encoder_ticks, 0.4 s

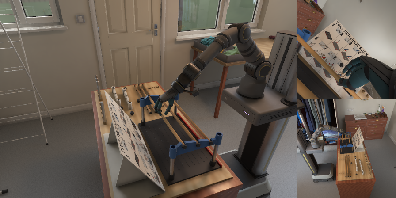R joints 4 35 18 85 -46 18 44, 651 101 214, 17 4 -98, 98 3 17, 15, tips 13 27 104, 18 55 104, 4 54 104. Torso joints 587. Base. Camera 923 739 704, -26 -82 -51, -95 32 -2
2093,2451,2258,3021,1525,2250,2553,15,13,27,104,18,55,104,4,54,104,587,0,0,2048

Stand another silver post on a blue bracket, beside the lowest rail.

2187,2506,2311,2887,1556,2334,2472,23,13,21,105,19,56,105,5,56,105,587,0,0,2048
